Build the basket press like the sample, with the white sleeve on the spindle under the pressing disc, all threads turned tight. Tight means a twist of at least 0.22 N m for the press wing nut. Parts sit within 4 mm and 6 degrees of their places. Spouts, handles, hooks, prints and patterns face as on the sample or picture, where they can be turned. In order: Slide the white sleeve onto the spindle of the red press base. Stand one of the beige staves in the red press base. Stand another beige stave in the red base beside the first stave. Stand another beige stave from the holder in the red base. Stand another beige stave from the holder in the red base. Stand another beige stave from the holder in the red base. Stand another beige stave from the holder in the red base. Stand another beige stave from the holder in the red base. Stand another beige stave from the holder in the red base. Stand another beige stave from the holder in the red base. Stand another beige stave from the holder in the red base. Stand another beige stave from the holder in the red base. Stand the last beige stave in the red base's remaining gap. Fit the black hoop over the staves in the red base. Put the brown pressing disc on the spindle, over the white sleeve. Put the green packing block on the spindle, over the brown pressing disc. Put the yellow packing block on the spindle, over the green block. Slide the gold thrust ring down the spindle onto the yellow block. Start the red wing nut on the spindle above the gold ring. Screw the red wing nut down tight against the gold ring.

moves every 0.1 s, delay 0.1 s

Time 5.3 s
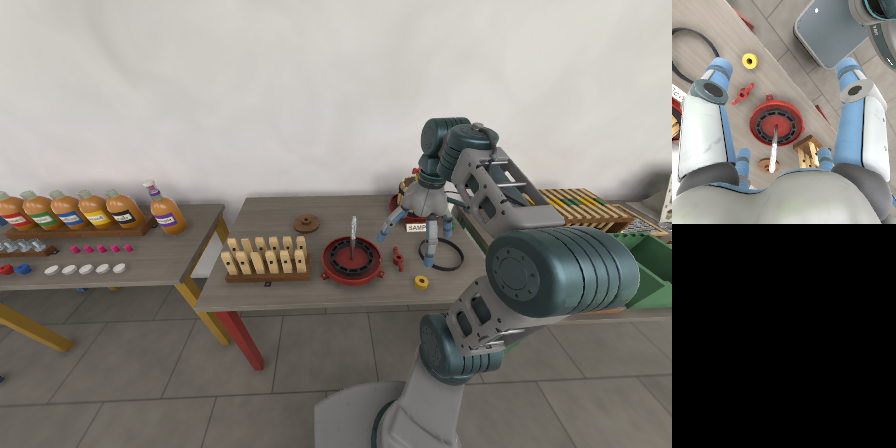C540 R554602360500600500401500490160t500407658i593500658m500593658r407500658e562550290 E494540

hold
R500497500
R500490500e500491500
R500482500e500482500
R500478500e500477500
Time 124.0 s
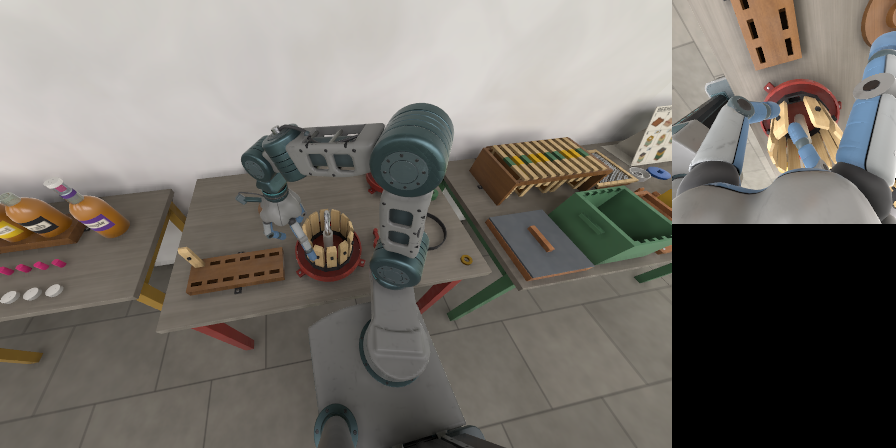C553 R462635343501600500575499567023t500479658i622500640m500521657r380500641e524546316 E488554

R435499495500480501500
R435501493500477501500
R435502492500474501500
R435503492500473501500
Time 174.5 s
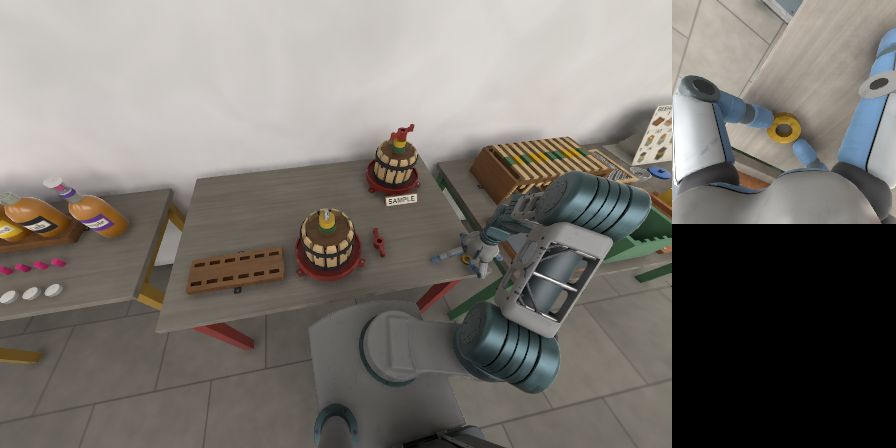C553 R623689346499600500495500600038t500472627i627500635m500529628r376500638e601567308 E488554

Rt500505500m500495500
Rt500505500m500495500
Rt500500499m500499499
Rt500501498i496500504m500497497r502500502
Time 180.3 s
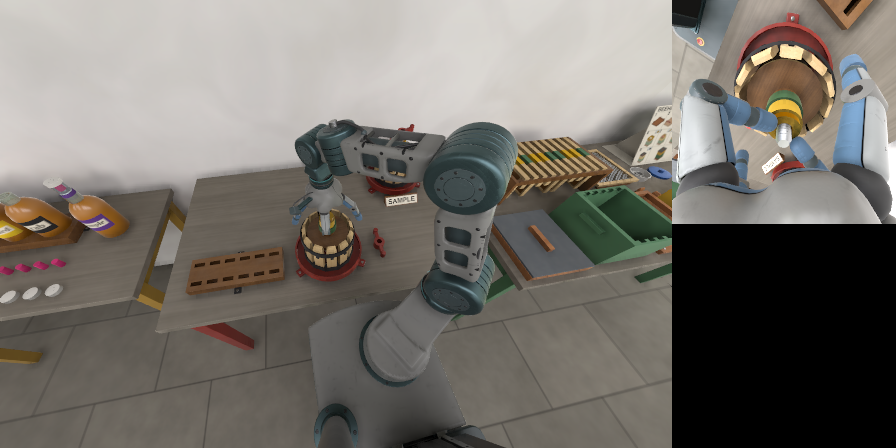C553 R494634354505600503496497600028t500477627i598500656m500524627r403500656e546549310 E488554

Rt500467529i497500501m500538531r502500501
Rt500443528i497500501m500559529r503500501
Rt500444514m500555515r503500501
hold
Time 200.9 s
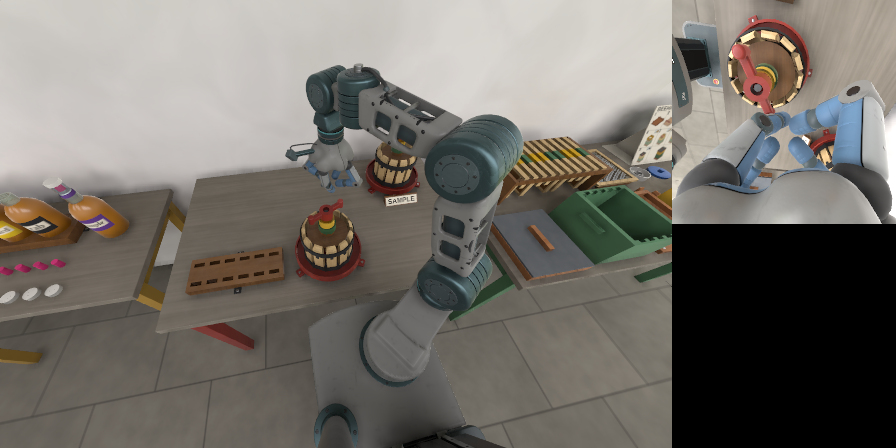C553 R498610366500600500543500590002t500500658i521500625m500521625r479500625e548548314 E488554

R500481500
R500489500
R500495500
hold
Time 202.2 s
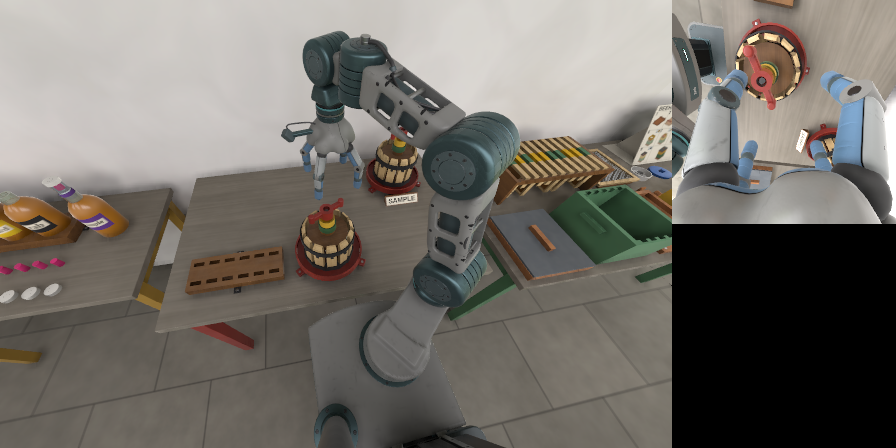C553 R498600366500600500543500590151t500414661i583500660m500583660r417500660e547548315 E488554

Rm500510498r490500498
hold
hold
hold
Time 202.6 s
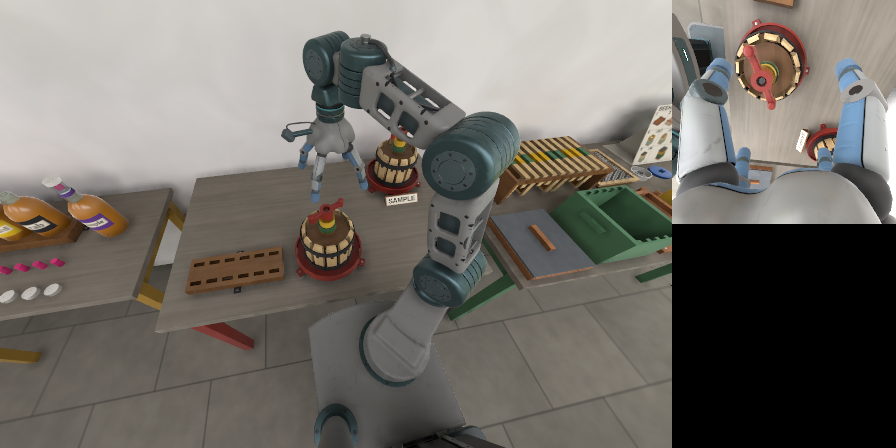C553 R498600366500600500543500590160t500407657i593500657m500593657r407500658e547548315 E488554

hold
hold
hold
hold
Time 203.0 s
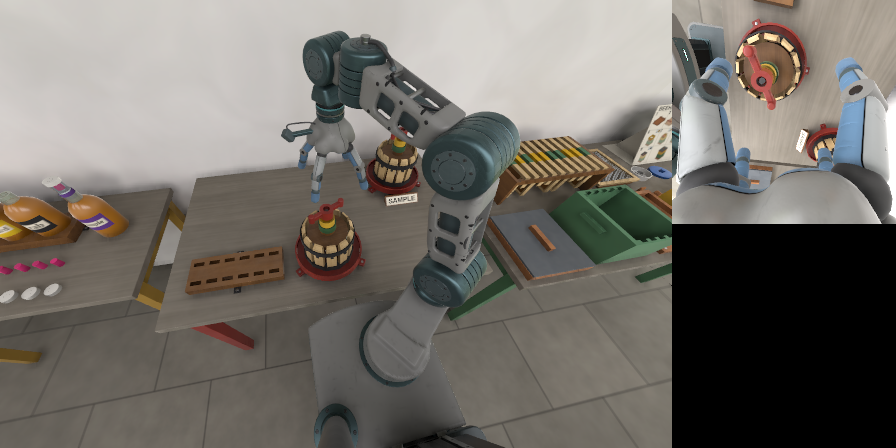C553 R498600366500600500543500590160t500407657i593500657m500594657r406500658e547548315 E488554

hold
hold
hold
hold
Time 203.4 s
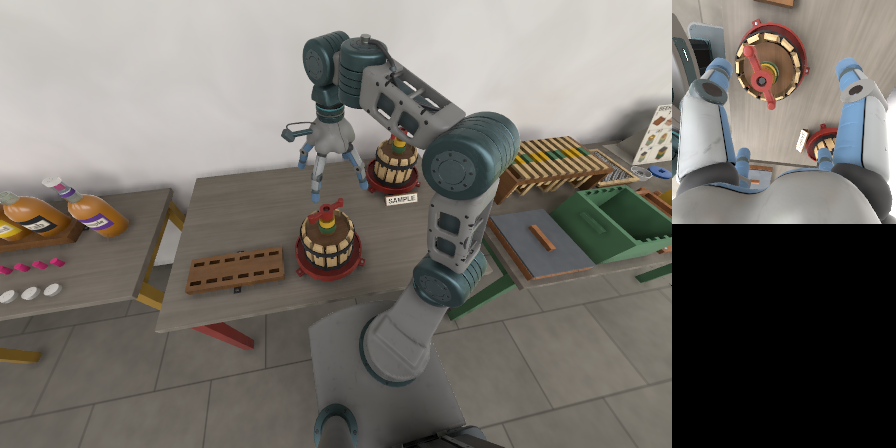C553 R498600366500600500543500590160t500407657i593500657m500594657r406500658e547548315 E488554

done
